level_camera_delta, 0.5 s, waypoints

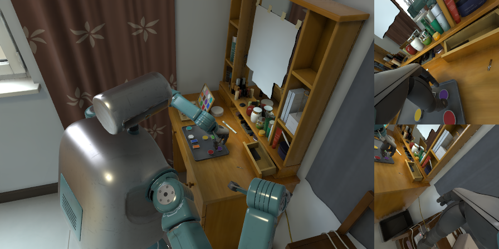R 242 651 389, 0 100 0, 76 0 65, 96, tips 15 -12 123, 21 106 124, 4 106 125. L 164 839 860, 0 100 0, -74 0 -68, 22, tips 15 -21 124, 15 -72 125, 7 -44 74. Base. Camera 877, 0 64 77, 100 0 0

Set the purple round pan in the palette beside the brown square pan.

R500500500 L499518501500500500500t500500500m500500499 B500500500
